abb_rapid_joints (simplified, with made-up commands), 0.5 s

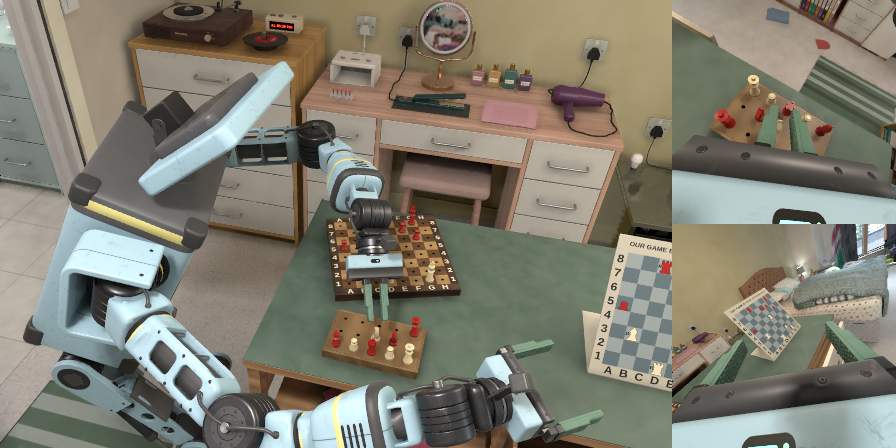R joints 100 46 -37 54 -81 38 -32, 786 -453 1168, 93 35 -8, 34 -93 -15, 110. L joints 123 7 -93 80 -70 40 -19, 531 -183 1017, 7 -76 -64, -100 -9 0, 17. Torso joints 398. Base. Camera 431 -981 1848, 1 80 -60, 100 0 2
T_ROB_R: MoveAbsJ [100.2,45.7,-36.7,54.3,-81.4,37.6,-31.9], v10, fine, tool0;
T_ROB_R: g_MoveTo 110.0;
T_ROB_L: MoveAbsJ [122.7,6.5,-93.3,79.6,-70.0,40.0,-18.8], v10, fine, tool0;
T_ROB_L: g_MoveTo 17.5;
Set_torso [397.8];
Set_base [0.0,0.0,0.0];

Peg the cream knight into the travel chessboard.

T_ROB_R: MoveAbsJ [100.2,45.7,-36.7,54.3,-81.4,37.6,-31.8], v10, fine, tool0;
T_ROB_L: MoveAbsJ [122.3,6.4,-93.6,79.6,-70.4,39.6,-18.6], v20, fine, tool0;
